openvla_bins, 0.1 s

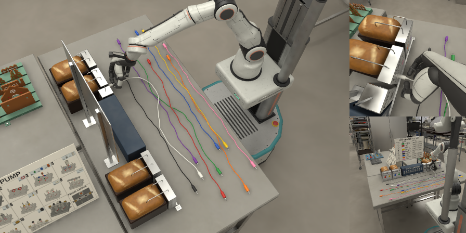R -302 -151 1863, -23 88 41, -44 -48 76, 9, tips 24 45 155, 25 89 157, 9 62 105, -14 57 94, -30 55 84. Base. Camera 1583, 4 -51 -86

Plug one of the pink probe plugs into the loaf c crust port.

129 124 126 128 128 128 17 128 128 128 128 128 128 128 128 128 128 128 128 128 128 128 128 128 128
